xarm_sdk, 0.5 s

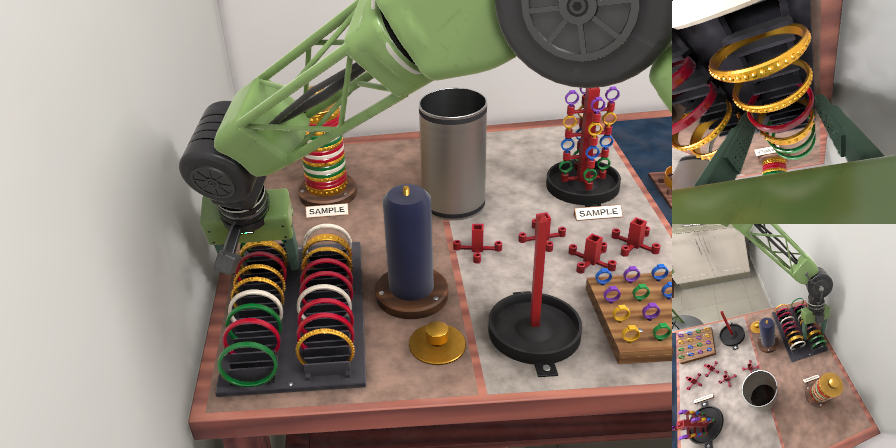R 1112 53 892, 22 -26 -94, 78 63 0, 79. Base. Camera 464 584 1515, 56 -60 -57, -77 -63 -10
arm.set_servo_cartesian([1112.4, 53.4, 892.1, 179.8, 20.1, 129.0])
arm.set_gripper_position(646)
base.move(0.0, 0.0, 0.0)

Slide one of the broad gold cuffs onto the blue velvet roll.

arm.set_servo_cartesian([1112.5, 53.5, 892.3, 180.3, 20.3, 129.2])
arm.set_gripper_position(532)
base.move(0.1, 0.2, 0.0)
